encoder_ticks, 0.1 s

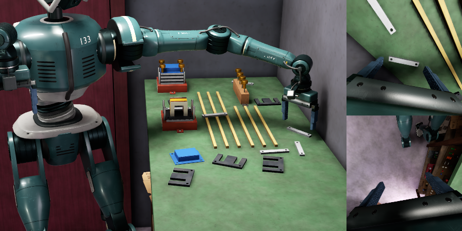R joints -20 133 43 134 -50 73 -119, 291 -198 1051, 0 0 -100, 0 100 0, 110. L joints 73 87 -91 44 -81 76 -114, 280 767 849, -2 6 -100, -95 -32 0, 107. Torso joints 355. Base. Camera 1708 -363 1623, -84 38 -39, 41 91 0
1825,3563,2532,3573,1479,2878,699,110,2879,3034,1017,2551,1122,2908,746,107,355,0,0,2048

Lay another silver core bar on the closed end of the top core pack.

1825,3563,2532,3573,1479,2878,699,110,2851,3022,1004,2536,1149,2876,740,107,355,0,0,2048
